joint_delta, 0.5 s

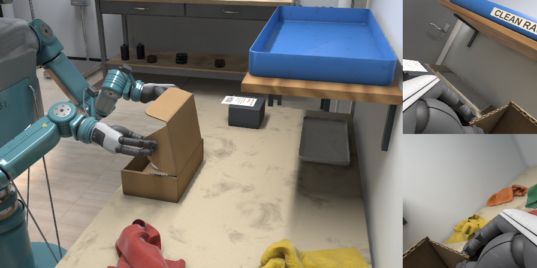R joints 58 30 -58 113 -13 -78 146, 641 -114 163, 80 52 -30, 55 -84 0, 0, tips 16 41 124, 21 54 125, 5 55 125. L joints 38 11 -30 115 -22 -71 117, 638 127 164, 81 -50 -31, -53 -85 0, 0, tips 16 -42 124, 20 -56 125, 4 -56 125. Torso joints 230. Base. Camera 1024 -940 621, -27 86 -43, 96 29 -1

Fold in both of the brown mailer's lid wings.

R461442455510412383526500t501512495i499489496m500495498 L491509382507388396617500t499486495i500511496m500504498 T499 B500500500
